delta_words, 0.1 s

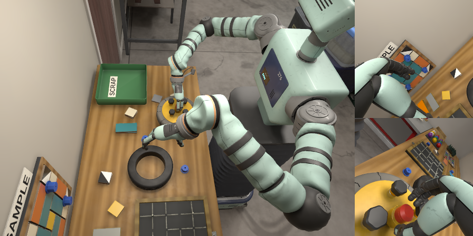R 84 882 677, 1 100 0, 7 0 -100, 43, tips 13 11 105, 20 66 106, 5 66 105. L 14 587 305, 0 100 0, 100 0 7, 81, tips 13 10 103, 20 -89 104, 5 -89 105. Base. Camera 1898, 7 83 56, 100 -9 0

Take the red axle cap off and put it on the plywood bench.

R right 1 down 9 away 1 tipaway 0 close 5t500502500i500498500m500498500 L right 0 tipaway 0 B500500500
